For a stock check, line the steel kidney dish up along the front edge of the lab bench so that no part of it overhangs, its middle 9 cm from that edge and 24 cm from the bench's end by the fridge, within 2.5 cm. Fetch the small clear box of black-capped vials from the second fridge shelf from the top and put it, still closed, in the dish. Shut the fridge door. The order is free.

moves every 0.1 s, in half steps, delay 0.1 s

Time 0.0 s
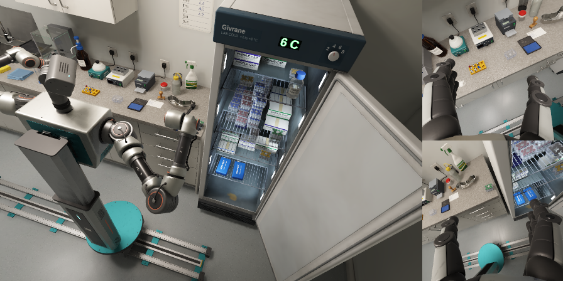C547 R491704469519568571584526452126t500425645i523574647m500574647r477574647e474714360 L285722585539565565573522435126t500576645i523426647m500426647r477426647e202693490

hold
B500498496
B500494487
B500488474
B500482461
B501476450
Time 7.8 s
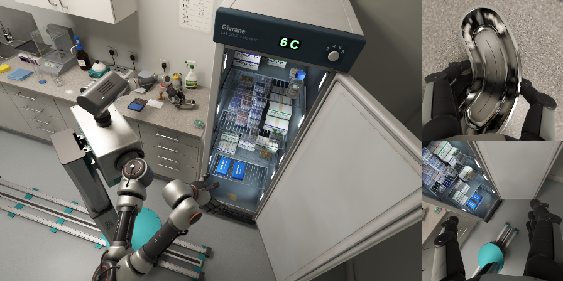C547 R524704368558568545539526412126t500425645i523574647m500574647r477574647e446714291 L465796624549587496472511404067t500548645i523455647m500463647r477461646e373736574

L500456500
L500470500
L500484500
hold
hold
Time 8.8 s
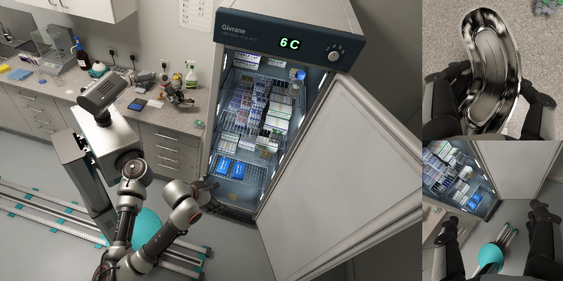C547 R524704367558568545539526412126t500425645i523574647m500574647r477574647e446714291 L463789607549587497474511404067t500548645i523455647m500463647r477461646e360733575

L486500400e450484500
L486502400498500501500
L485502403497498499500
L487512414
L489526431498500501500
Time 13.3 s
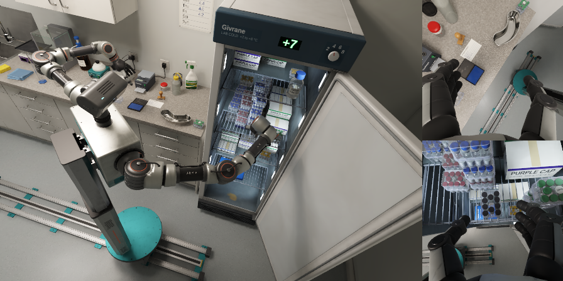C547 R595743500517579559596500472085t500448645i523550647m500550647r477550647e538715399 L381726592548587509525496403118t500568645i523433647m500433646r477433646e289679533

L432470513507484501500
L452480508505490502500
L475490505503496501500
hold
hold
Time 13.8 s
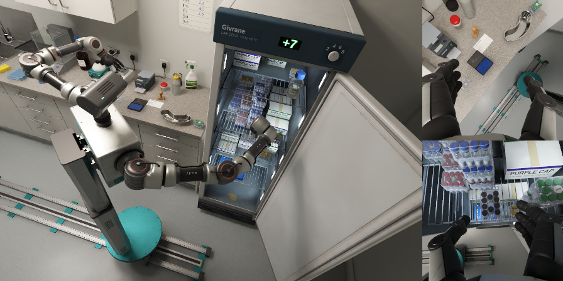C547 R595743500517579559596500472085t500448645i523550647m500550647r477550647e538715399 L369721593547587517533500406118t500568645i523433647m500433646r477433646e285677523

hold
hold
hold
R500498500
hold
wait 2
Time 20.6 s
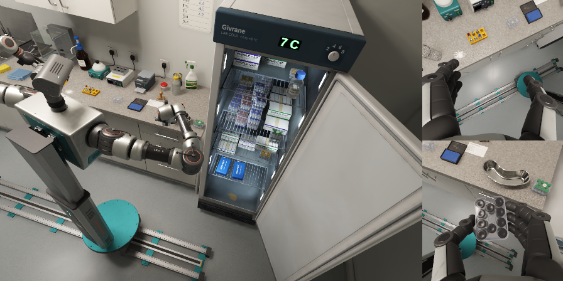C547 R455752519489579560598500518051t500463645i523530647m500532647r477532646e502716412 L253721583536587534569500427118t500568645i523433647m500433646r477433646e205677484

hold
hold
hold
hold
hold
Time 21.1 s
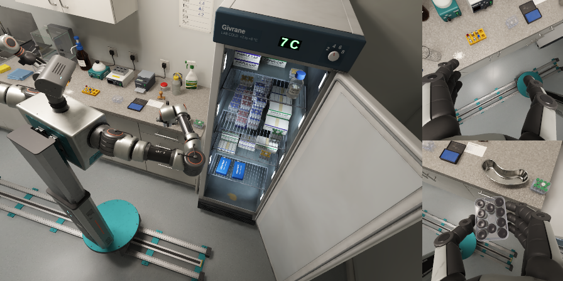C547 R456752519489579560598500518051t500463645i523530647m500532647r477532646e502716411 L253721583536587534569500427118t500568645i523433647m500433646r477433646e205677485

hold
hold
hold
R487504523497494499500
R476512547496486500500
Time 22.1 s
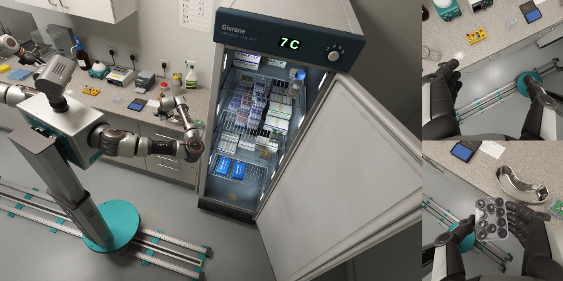C547 R442761546474583549590503544051t500463645i523530647m500532647r477532646e498727443 L254721583536587534569500427118t500568645i523433647m500433646r477433646e205677485

R450536583500476500500
R449540581500476500500
R449544581501476502500
R446548580503476501500
R443550575505476502500
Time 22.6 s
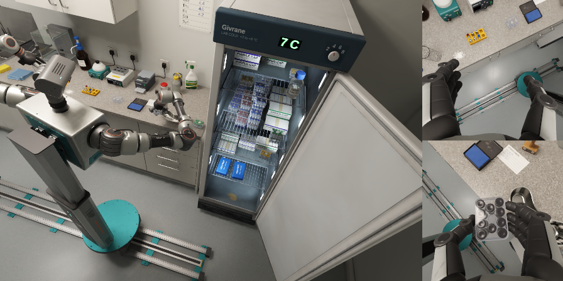C547 R427773568462583541577503564051t500463645i523530647m500532647r477532646e486735467 L254721583536587534569500427118t500568645i523433647m500433646r477433646e205677485

R443552570505476502500
R445554569507478501500
R444556568508478502500
R445560562508480502500
R459566545508486502500
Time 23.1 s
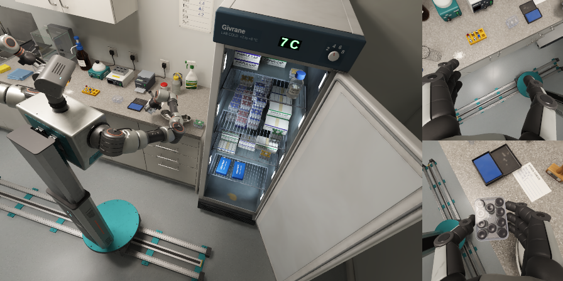C547 R413786584453580536563502578051t500463645i523530647m500532647r477532646e468743485 L254721583536587534569500427118t500568645i523433647m500433646r477433646e205677485

R474568528505492502500
R490560510503496501500
R499550503
R504538498
R502524499
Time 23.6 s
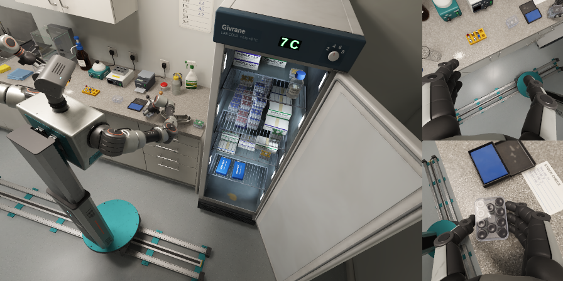C547 R409801588450579536559501581051t500463645i523530647m500532647r477532646e460749487 L254721583536587534569500427118t500568645i523433647m500433646r477433646e205677485

hold
R500508500
R500508500
hold
Rt500509499i500495500m500494499r500498500
Rt500503500i500498500m500498500r500499500
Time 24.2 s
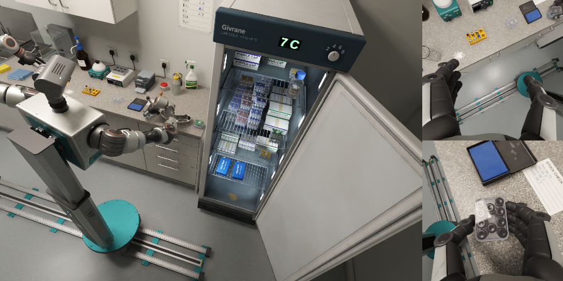C547 R409802588450579537559500581053t500462645i523531647m500533647r477532646e460750487 L254721583536587534569500427118t500568645i523433647m500433646r477433646e205677485

R499506498t500499500i500501500m500501500r500501500
Rt500499500i500501500m500501500r500501500
R499504498t500498500i500502500m500502500r500502500
Rt500497500i500502500m500502500r500503500
R499498498t500494500i500508500m500507500r500508500
R499476498500502500500t500489500i500514500m500512500r500515501
R500452500498506501500t500485500i500518500m500516500r500519500
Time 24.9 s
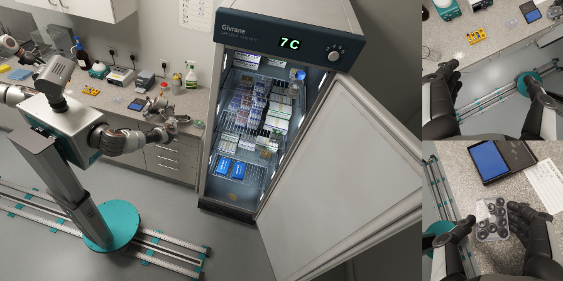C547 R409800588451579537560500580066t500456645i523538647m500540647r477540647e461749487 L254721583536587534569500427118t500568645i523433647m500433646r477433646e205677485

R502440499496514500500t500483500i500519499m500518499r500518500
R499440498495524498500i500514499
R496462497493530499500t500493499m500508499
R496484497491534500500
R496494497490534499500t500499500
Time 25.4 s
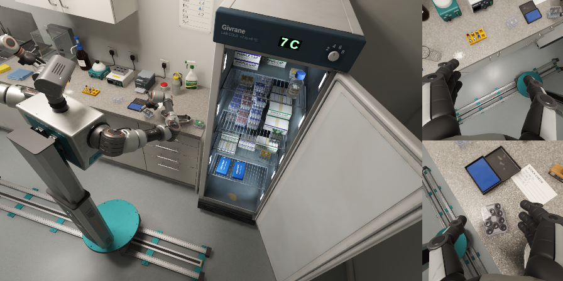C547 R409788587460581543577504564099t500441645i523558646m500557646r477557647e466742487 L254721583536587534569500427118t500568645i523433647m500433646r477433646e205677485

R496498497490536499500
R497496499490536499500
R496496497490536499500
R496496497492536498500
R496494500492536498500
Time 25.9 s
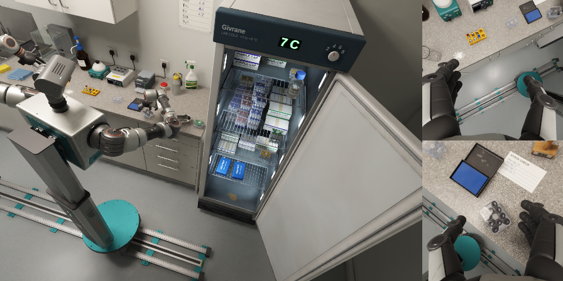C547 R408787587477586546594507534100t500440645i523558646m500558646r477557647e466737490 L254721583536587534569500427118t500568645i523433647m500433646r477433646e205677485

R497496499490536499500
R497498499490536499500
R497496499492536498500
R497496499492536498500
R495496498490536499500
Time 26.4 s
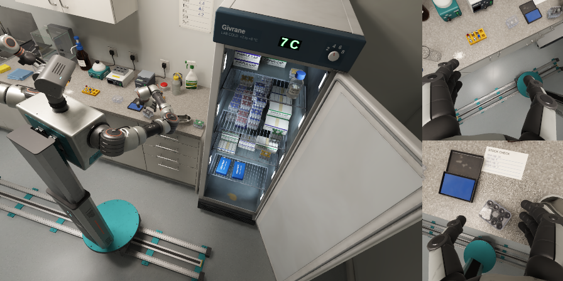C547 R408786586495590543600507496100t500440645i523558646m500558646r477557647e462734495 L254721583536587534569500427118t500568645i523433647m500433646r477433646e205677485

R497496499490536499500
R497496499490534499500
R497496499490534499500
R496496500492536498500
R497496499492536498500
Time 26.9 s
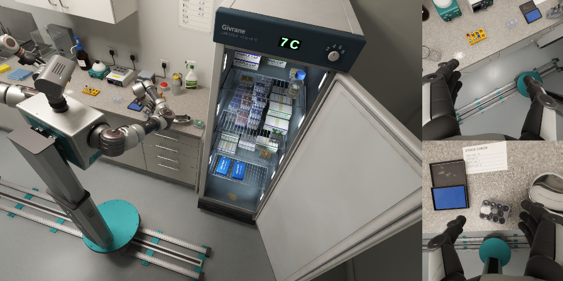C547 R407785586508593535594505466100t500440645i523558646m500558646r477557647e454731500 L254721583536587534569500427118t500568645i523433647m500433646r477433646e205677485

R497496499492536498500
R496496500492534498500
R498498501493526499500
R500498500495516498500
R500498500497508499500
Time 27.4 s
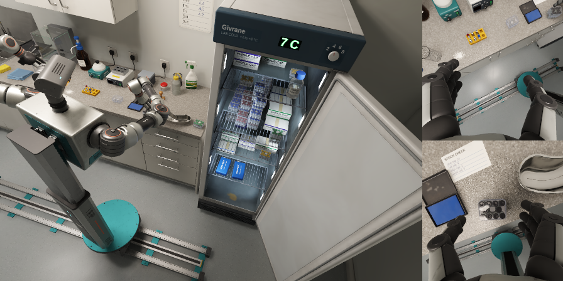C547 R407785586518595525581500441100t500440645i523558646m500558646r477557647e447729505 L254721583536587534569500427118t500568645i523433647m500433646r477433646e205677485

R500500500
hold
hold
hold
hold
hold
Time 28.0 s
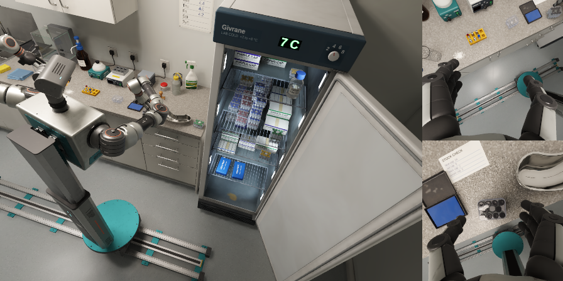C547 R407785586518595525581500441100t500440645i523558646m500558646r477557647e447728505 L254721583536587534569500427118t500568645i523433647m500433646r477433646e205677485

R502500499
hold
hold
hold
R505522504t500506500i500494500m500494500r500495500
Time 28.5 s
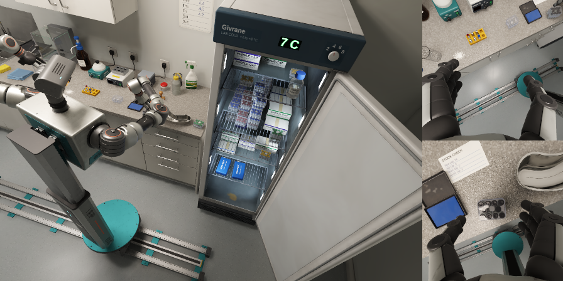C547 R407785586518595525581500441100t500440645i523558646m500558646r477557647e447729505 L254721583536587534569500427118t500568645i523433647m500433646r477433646e205677485

R508544507500498500500
R508556507i500494500m500494500r500495500
R506558506500498500500i500494500m500494500r500495500
R503548505i500494500m500494500r500495500e491528491
R501536502t500502500i500494500m500494500r500495500
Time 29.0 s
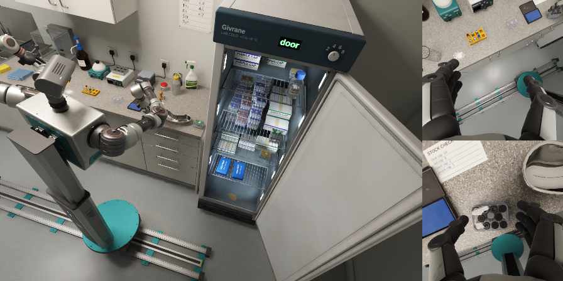C547 R409798587518595525581500442086t500445645i523549646m500549646r477550647e444735504 L254721583536587534569500427118t500568645i523433647m500433646r477433646e205677485

R500518500t500504500i500494500m500494500r500495500
R500506500t500505500i500494500m500494500r500495500
Rt500505500i500495500m500495500r500495500
Rt500505500i500495500m500495500r500495500
Rt500505500i500495500m500495500r500495500
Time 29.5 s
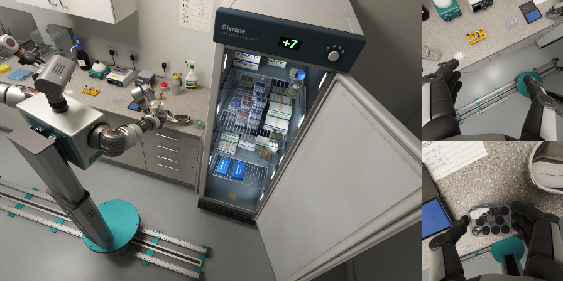C547 R409801587518595525581500442073t500450645i523541646m500541646r477543646e444736504 L254721583536587534569500427118t500568645i523433647m500433646r477433646e205677485

Rt500505500i500495500m500495500r500495500
Rt500499500i500499500m500500501r500495500
Rt500499500r500495500
Rt500503500i500499500m500499500r500499500
R500496500t500509500i500497500m500496499r500499500
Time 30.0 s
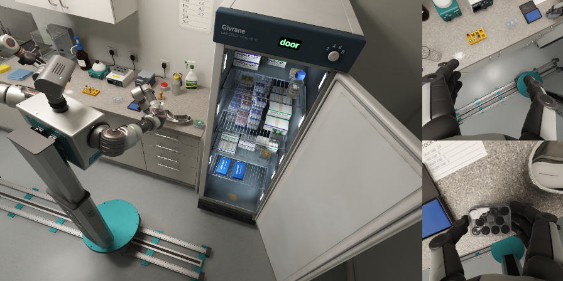C547 R409801587518595525581500442073t500450645i523539646m500541647r477539647e444736504 L254721583536587534569500427118t500568645i523433647m500433646r477433646e205677485

R500474500t500514500i500495500m500494499r500497500
R502448499500498500500t500514499i500494499m500494499r500495499
R511430496500496500500i500493499m500493499r500494499
R528424494500494500500
R561444487500490500500
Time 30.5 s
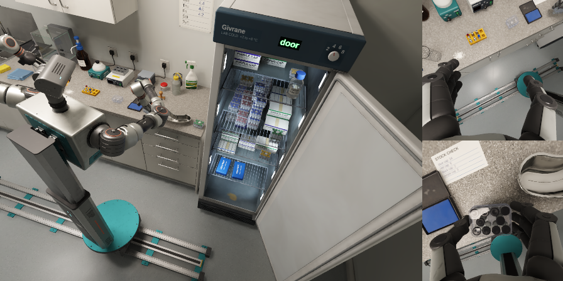C547 R412787587517595526583500444070t500452645i523539646m500540646r477539646e449730503 L253721583536587534569500427118t500568645i523433647m500433646r477433646e205677485

R590470480500484500500
R604486477498480501500
R606492476498478501500
R606494476500478500500
R606494476500480500500e560504444
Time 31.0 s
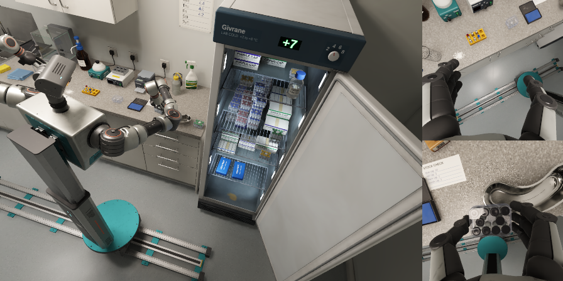C547 R442782580512595529593500462070t500452645i523539646m500540646r477539646e470727491 L254721583536587534569500427118t500568645i523433647m500433646r477433646e205677485

R603494475500480500500
R596496479500482500500
R569508485500488500500
R539518492500492500500
R516514496
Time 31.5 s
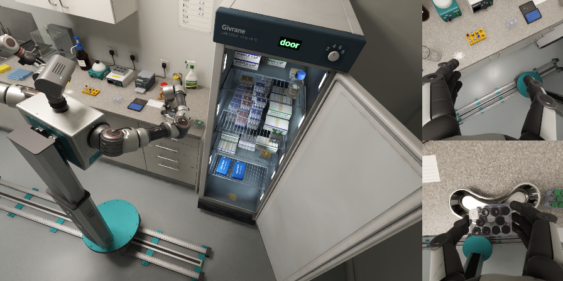C547 R461783576508595530597500475070t500452645i523539646m500540646r477539646e480728479 L254721583536587534569500427118t500568645i523433647m500433646r477433646e205677485

hold
R498500501
hold
R500502500
R500518500
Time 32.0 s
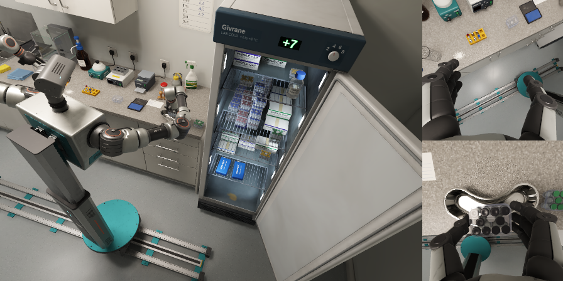C547 R461784576508595530597500474070t500452645i523539646m500540646r477539646e480728479 L254721583536587534569500427118t500568645i523433647m500433646r477433646e205677485

R498534501
R498540501
R499540503
R500536500
R500532500
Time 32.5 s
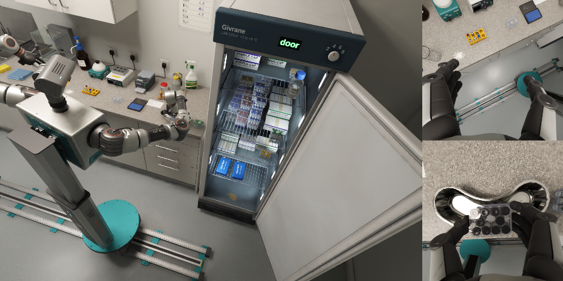C547 R460794576508595530597500474070t500452645i523539646m500540646r477539646e478733479 L254721583536587534569500427118t500568645i523433647m500433646r477433646e205677485

R500524500
R500516500
R499508498
R499506498
hold
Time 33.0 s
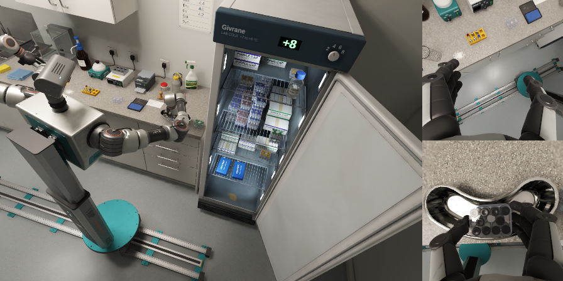C547 R460797576508595530597500474070t500452645i523539646m500540646r477539646e478734479 L254721583536587534569500427118t500568645i523433647m500433646r477433646e205677485

hold
R500504500t500509500i500495500m500495500r500496500
R498504501t500503500i500498500m500498500r500499500
Rt500499500i500501500m500501500r500501500
R498502501i500501500m500501500r500501500
Rt500498500i500502500m500502500r500502500
Rt500497500i500502500m500502500r500502500
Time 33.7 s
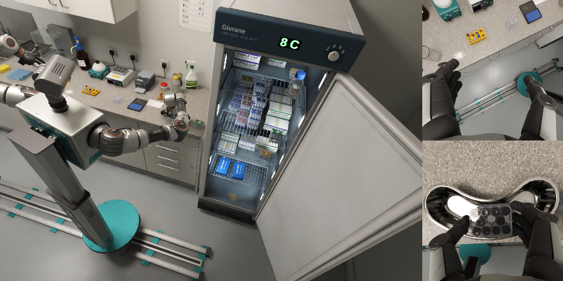C547 R460797577508595530597500474073t500451645i523541646m500542646r477541646e478734479 L254721583536587534569500427118t500568645i523433647m500433646r477433646e205677485

R497500499t500494500i500507500m500507500r500507500
R497494499t500493500i500510500m500510500r500511500
R501474502t500496500i500509500m500508500r500510500
R504450503t500499500r500506500
R502430499t500501500
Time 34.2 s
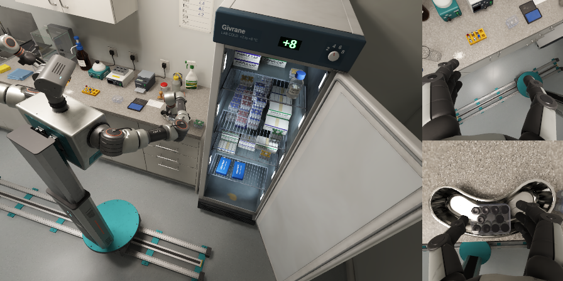C547 R460790577508595530597500474088t500445645i523551646m500551647r477552646e478732480 L254721583536587534569500427118t500568645i523433647m500433646r477433646e205677485

R501422490
R509424463504500498500
R516434434506500499500
R520444416506502499500
R523448410506502499500
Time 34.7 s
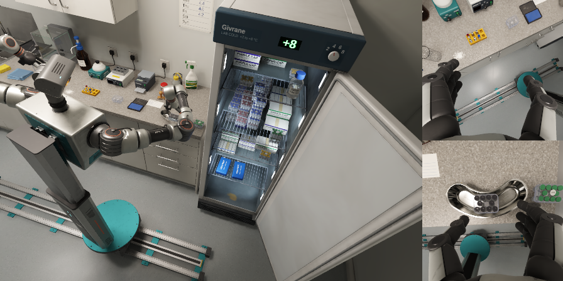C547 R463772564510594534596500474088t500446645i523552646m500552646r477552647e489724468 L254721583536587534569500427118t500568645i523433647m500433646r477433646e205677485

R523450410506500499500
R524450411504500500500
R524450411504502500500
R526450410504502498500
R527450412504500498500
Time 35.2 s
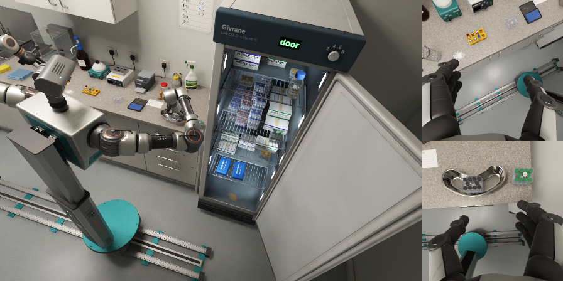C547 R469758540512591540596500473088t500446645i523552646m500552646r477552647e500718444 L254721583536587534569500427118t500568645i523433647m500433646r477433646e205677485

R529450411504500500500
R529450411504500500500
R529450411
R528452414502502499500
R526454419504502500500
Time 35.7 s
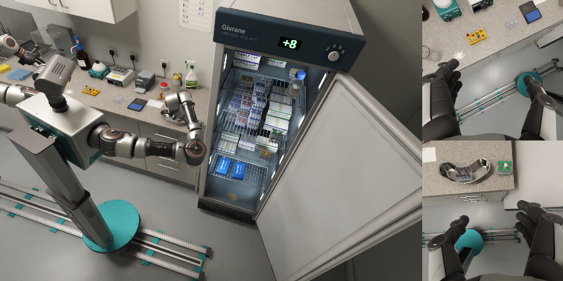C547 R477744516513589544596499472088t500446645i523552646m500552646r477552647e503710417 L254721583536587534569500427118t500568645i523433647m500433646r477433646e205677485

R522464436
R517476456
R509488479500500500500
hold
hold
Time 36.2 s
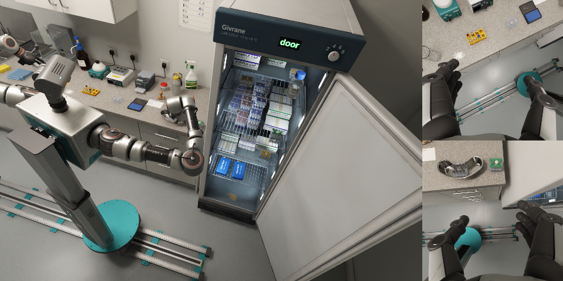C547 R481739506514588545596500472088t500446645i523552646m500552646r477552647e501706404 L254721583536587534569500427118t500568645i523433647m500433646r477433646e205677485

hold
hold
B501496497
B502490491
B504482485
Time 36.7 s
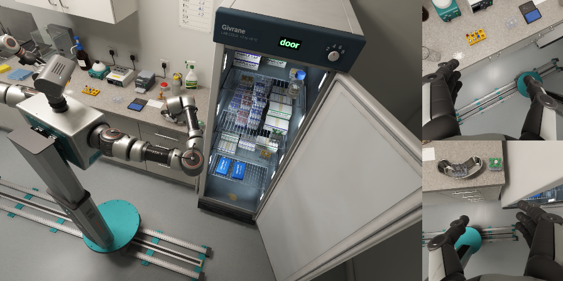C547 R483738504514588545596499471088t500446645i523552646m500552646r477552647e503706401 L256721584537587534568500427118t500568645i523433647m500433646r477433646e208677486

B506475479
B508468474
B510462469
B512456464
B515451459
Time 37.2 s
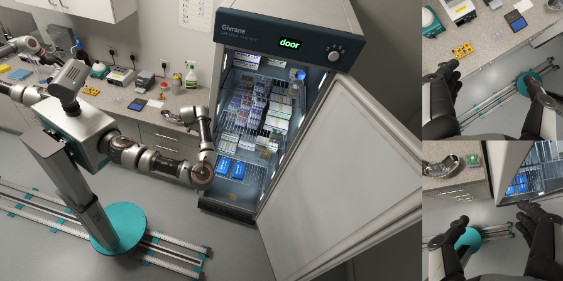C547 R511738480520588543591500459088t500446645i523552646m500552646r477552647e516706380 L296721587541587529558500419118t500568645i523433647m500433646r477433646e232677495

B519446455
B522443452
B526440450
B529439448
B532438446
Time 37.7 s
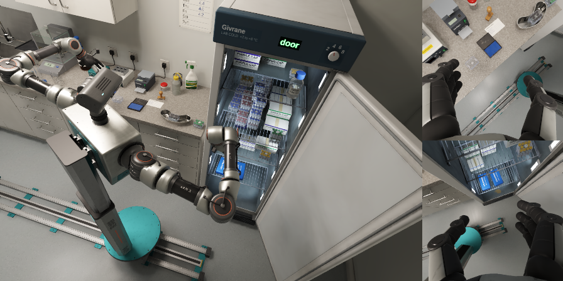C547 R548739447526588539583500444088t500446645i523552646m500552646r477552647e537706343 L354721589545587522544500410118t500568645i523433647m500433646r477433646e279677509

B535439446
B537441446
B539444447
B540447448
B540451451
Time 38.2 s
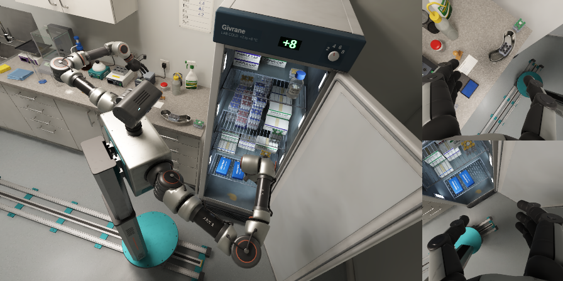C547 R586739405534588533570500428088t500446645i523552646m500552646r477552647e554706306 L426721583548587512525500403118t500568645i523433647m500433646r477433646e336677521

B539456454
B537461457
B535466461
B532471466
B527476471
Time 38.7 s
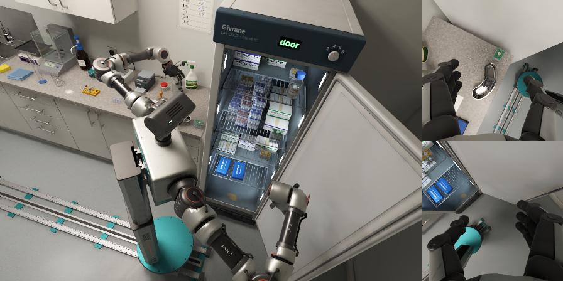C547 R611739373538588527558500418088t500446645i523552646m500552646r477552647e564706280 L481721574549587505509500400118t500568645i523433647m500433646r477433646e382677527

B522481476
B517487481
B512492488
B506496494
hold
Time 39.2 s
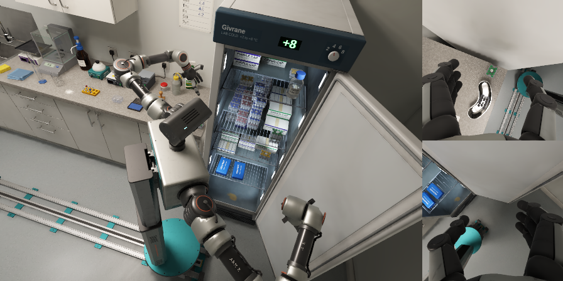C547 R619739361540588525552500415088t500446645i523552646m500552646r477552647e566706271 L502721570549587501503500400118t500568645i523433647m500433646r477433646e400677529

hold
hold
hold
hold
hold
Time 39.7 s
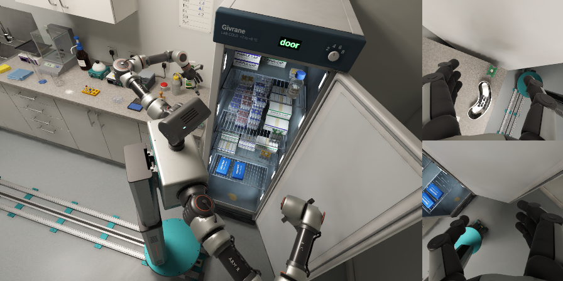C547 R619739361540588524552500415088t500446645i523552646m500552646r477552647e566706271 L501721570550587501503500400118t500568645i523433647m500433646r477433646e400677529

hold
hold
R501498497
R518490483504500503500t500495500i500506500m500506500r500505500
R540480464506500506500t500489500i500511500m500511500r500511500
